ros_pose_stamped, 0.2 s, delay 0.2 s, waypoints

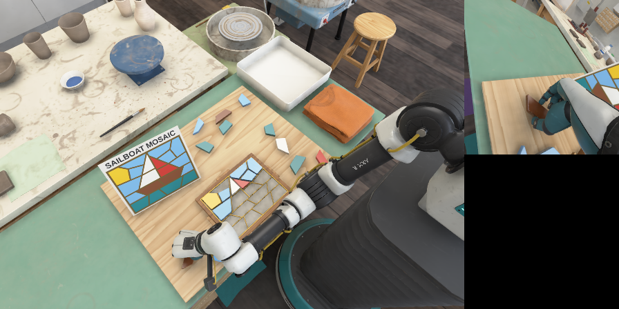R 506 -415 29, 1 -2 -100, 67 -74 2, 17, tips 15 23 125, 15 67 125, 6 43 74, -10 40 66, -22 39 60. Base. Camera 499 -209 924, -32 -37 -87, -73 68 -1
pose: {position: {x: 0.5059, y: -0.4147, z: 0.0290}, orientation: {x: 0.932, y: 0.362, z: 0.004, w: 0.011}}
gripper: {position: 0.0173}
thumb: {thumb_x: 0.0149, thumb_y: 0.0231, thumb_z: 0.1247}
index: {index_x: 0.0151, index_y: 0.0674, index_z: 0.1255}
middle: {middle_x: 0.0061, middle_y: 0.0434, middle_z: 0.0742}
ring: {ring_x: -0.0096, ring_y: 0.0404, ring_z: 0.0661}
little: {little_x: -0.0215, little_y: 0.0389, little_z: 0.0595}
base: {forward: 0.0000, left: 0.0000, turn_left: 0.000}

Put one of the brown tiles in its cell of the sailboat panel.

pose: {position: {x: 0.5060, y: -0.4149, z: 0.0353}, orientation: {x: 0.929, y: 0.369, z: 0.003, w: 0.012}}
gripper: {position: 0.0003}
thumb: {thumb_x: 0.0160, thumb_y: 0.0396, thumb_z: 0.1209}
index: {index_x: 0.0172, index_y: 0.0514, index_z: 0.1208}
middle: {middle_x: 0.0061, middle_y: 0.0434, middle_z: 0.0712}
ring: {ring_x: -0.0096, ring_y: 0.0404, ring_z: 0.0631}
little: {little_x: -0.0205, little_y: 0.0399, little_z: 0.0575}
base: {forward: 0.0000, left: 0.0001, turn_left: 0.000}
